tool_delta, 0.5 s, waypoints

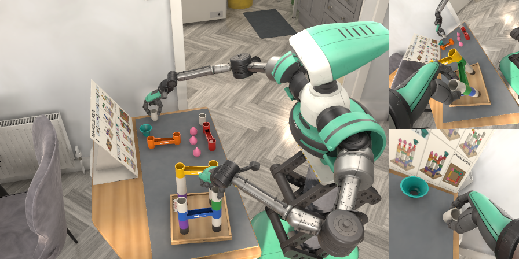R -246 1168 1524, 0 100 0, -99 0 16, 27, tips 15 26 124, 24 67 125, 6 68 125, -10 40 63, -21 39 57. L 37 994 854, 0 100 1, 36 1 -93, 26, tips 14 -25 124, 24 -66 125, 7 -67 125, -10 -43 56, -22 -42 51. Base. Camera 1942, -2 64 76, 100 4 0

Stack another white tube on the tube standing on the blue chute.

R509497482500500500485t501517495i498489497m500491497r500500495l500500496 L500500501500500500501t500501500i500499500m500499500r500500500l501500501 B500500500
